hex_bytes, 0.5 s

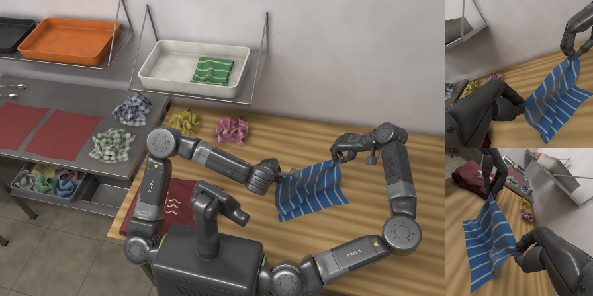R 303 1096 792, -10 99 3, -84 -11 53, 0, tips 15 45 121, 22 56 125, 5 60 126, -13 52 122, -27 54 109. L 83 1095 727, 26 96 6, -3 7 -100, 0, tips 16 -43 125, 23 -53 127, 5 -50 125, -13 -47 122, -28 -49 109. Base. Camera 1293, -8 78 63, 99 10 0

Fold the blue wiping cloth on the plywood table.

5E8A1AA907F56E07CEFFF80080080080080080080080080080080080080080080065D53AA358237F678BFFF800800800800800800800800800800800800800800800800800800
